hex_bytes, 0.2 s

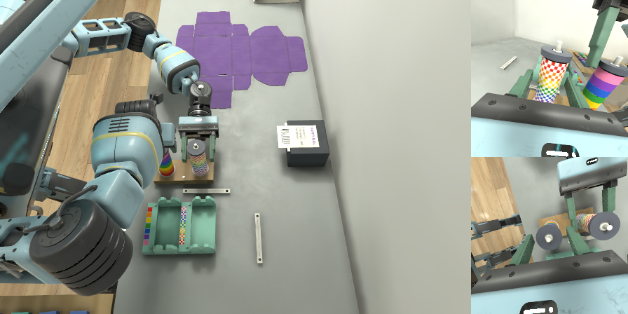R -206 742 478, -1 96 27, 100 0 2, 64. L -111 796 483, 2 6 -100, -100 1 -2, 63. Base. Camera 882, -1 85 52, 100 1 0

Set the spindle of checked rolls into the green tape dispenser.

8008008008008008006A3800800800800800800BAE800800800
